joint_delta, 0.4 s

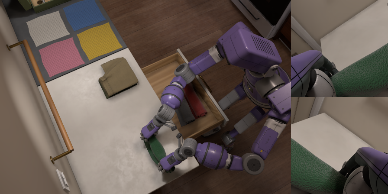R joints 75 12 -47 78 20 -75 40, 639 -34 880, 1 4 -100, 100 5 2, 21, tips 15 23 124, 21 59 126, 4 59 125, -13 54 122. L joints 90 34 -74 86 38 -66 59, 631 130 880, 1 -3 -100, -100 -5 -1, 25, tips 16 -26 124, 21 -67 125, 4 -66 125, -13 -62 121. Torso joints 435. Base. Camera 881 395 2415, -20 -39 -90, -89 46 0

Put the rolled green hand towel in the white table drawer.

R436593516683503441534497t500503499i500498499m500499500r500500500 L484508495631444423586499t500499500i500501500m500500500r500500500 B500500500
